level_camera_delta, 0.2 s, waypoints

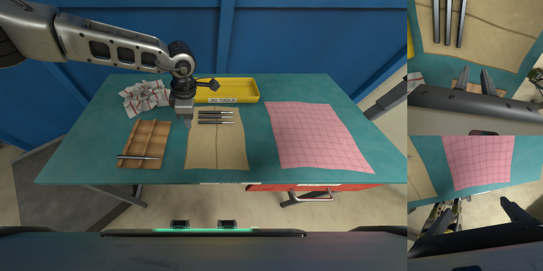R 379 184 181, 0 100 0, 100 0 0, 110. L -52 361 314, 0 100 0, 0 0 -100, 26. Base. Head 0 55. Camera 1298, 0 82 57, 100 0 0

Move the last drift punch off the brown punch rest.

R500500500500500500500 L459499475499501500503 B500500500
